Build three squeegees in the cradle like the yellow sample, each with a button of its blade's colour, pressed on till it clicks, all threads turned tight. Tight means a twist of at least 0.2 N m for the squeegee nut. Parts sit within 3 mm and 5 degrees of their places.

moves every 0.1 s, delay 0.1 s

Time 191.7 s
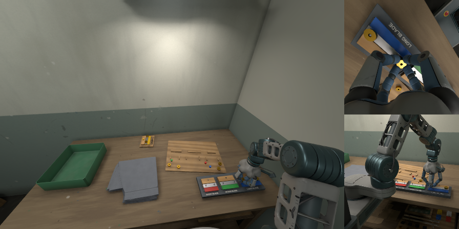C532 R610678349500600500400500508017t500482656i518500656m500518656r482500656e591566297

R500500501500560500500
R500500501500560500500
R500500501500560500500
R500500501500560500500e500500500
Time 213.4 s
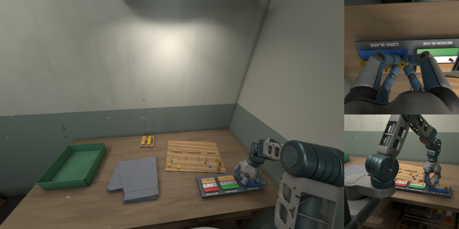C532 R611678349500600500440500580017t500484656i518500657m500519657r482500657e591565298

R500499501500559500500
R500499501500558500500e500500501
R501500501500558500500
R501500501500558500500
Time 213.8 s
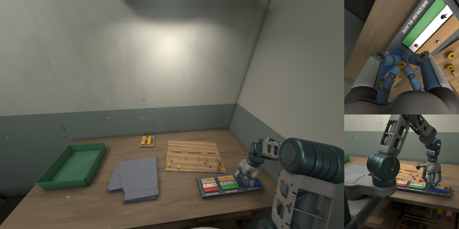C532 R611678348500600500521500598017t500484656i518500657m500519657r483500657e591565299

R501500501500558500500
R501500501501558500500
R501500501501558500500
R502500501500558500500e500499501
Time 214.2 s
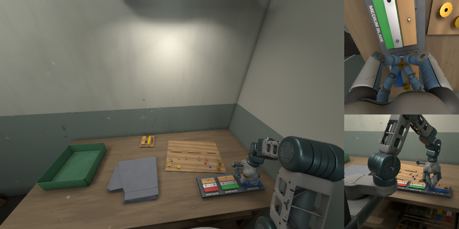C532 R610678349500600500587500549017t500483656i518500657m500519657r483500657e590563300

R502500501500558500500
R502500500500559500500
R502500501500559500500
R501500501500558499500
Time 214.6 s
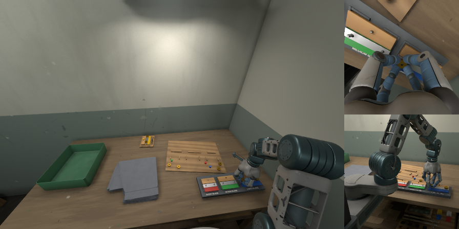C532 R610678349499600500594500466017t500483656i518500657m500519657r482500657e590563302

R501500500500558499500e499499501
R501500500500558500500
R502500500500558500500
R501500500500559499500
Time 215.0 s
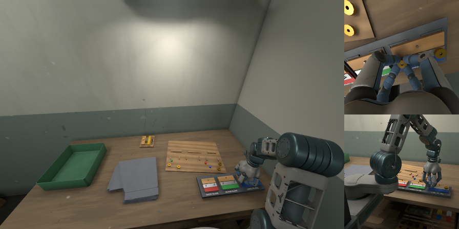C532 R610679349499600500537500407017t500483656i518500657m500519657r482500657e589562303

R501500500500555499500
R501499500500534500500t500517491m500471482
R500499500500513500500
hold
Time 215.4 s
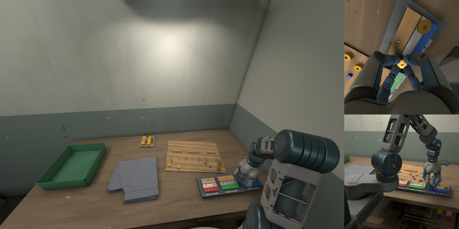C532 R611679349500600500475500403017t500483656i518500657m500519657r482500657e588561304

hold
hold
R500500500500498500500t500509496i484500492m500485492r516500492
R500499500500495500500t500500499i499500500m500501500r499500500
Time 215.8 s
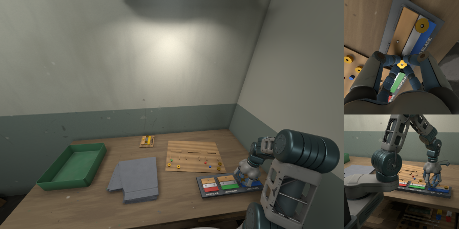C532 R611679349500600500474500403017t500483656i518500657m500519657r482500657e588561304

R500499500500488500500t500498500i502500500m500502500r498500500
R500499500500479500500t500496500i504500500m500504500r496500500
R500499500500463500500t500493500i507500499m500506499r493500499e503502494
R500500500500450500500t500493500i507500499m500507500r493500499
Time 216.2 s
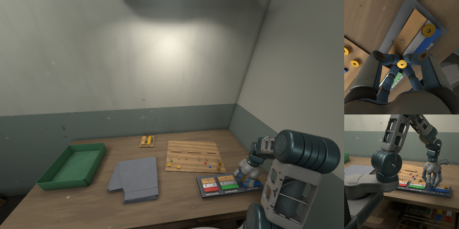C532 R611678349500600500508500400026t500479657i522500657m500524657r478500657e589562303

R500500499500443500500t500495501i504500500m500504501r495500500
R500500500500442500500m500500501
R500500500500442500500r500500501
R501500500500442501500m500499500
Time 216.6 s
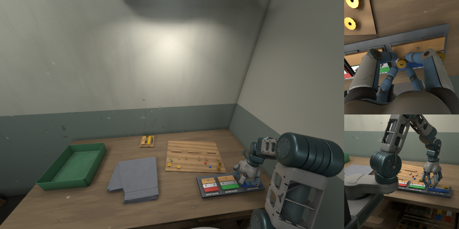C532 R611678349500600499572499431034t500474657i527500657m500527658r473500657e589562302

R500500501500442501500
R500500500500442500500e502503494
R499500499500442500500
R500500499500442500500
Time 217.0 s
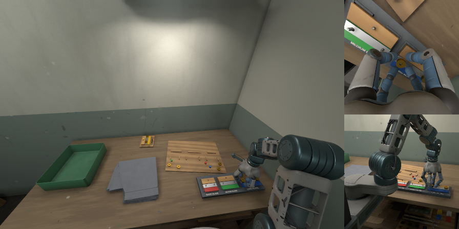C532 R611678349500600500598500520034t500474658i527500657m500527658r473500658e590564300

R500500501500442500500
R500500501500442500500
R500499500500442500500
R500500500500442500500
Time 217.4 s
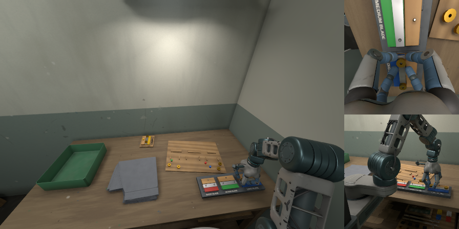C532 R611678349500600500549500587034t500474658i527500657m500527658r473500658e590564300

R500500500500442500500e502504496
R500500500500443500500
R500500499500443500500
R499500500500442500500
